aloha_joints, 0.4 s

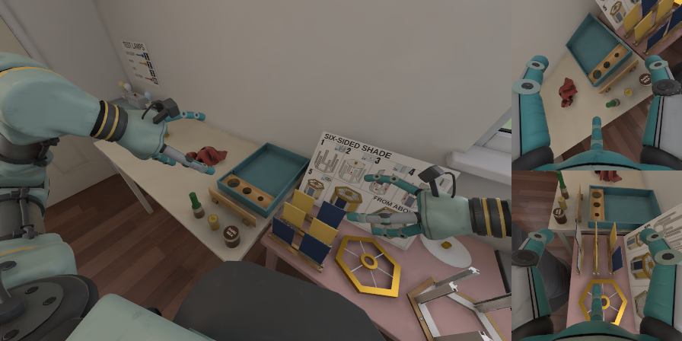R joints 47 59 -27 134 -108 80 -91, 412 -148 279, 31 74 -59, 74 -58 -34, 134, tips 0 -75 147, 65 38 147, -65 38 147. L joints 63 71 -12 144 -124 115 -97, 381 279 373, 66 -31 -68, -54 -83 -15, 142, tips 0 82 147, 71 -41 147, -71 -41 147. Torso joints 305. Base. Camera 104 27 607, 71 23 -66, 31 -95 0
[1.095, 1.232, -0.201, 2.514, -2.158, 2.009, -1.697, 1.00, 0.000, 0.082, 0.147, 0.071, -0.041, 0.147, -0.071, -0.041, 0.147, 0.824, 1.033, -0.470, 2.344, -1.890, 1.398, -1.592, 0.95, 0.000, -0.075, 0.147, 0.065, 0.038, 0.147, -0.065, 0.038, 0.147, 0.305, 0.000, 0.000, 0.000]

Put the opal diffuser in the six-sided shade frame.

[1.095, 1.231, -0.201, 2.514, -2.158, 2.009, -1.697, 1.00, 0.000, 0.082, 0.147, 0.071, -0.041, 0.147, -0.071, -0.041, 0.147, 0.837, 1.085, -0.466, 2.268, -1.876, 1.500, -1.335, 0.73, 0.000, -0.064, 0.147, 0.049, 0.029, 0.147, -0.049, 0.029, 0.147, 0.305, 0.000, 0.000, 0.000]
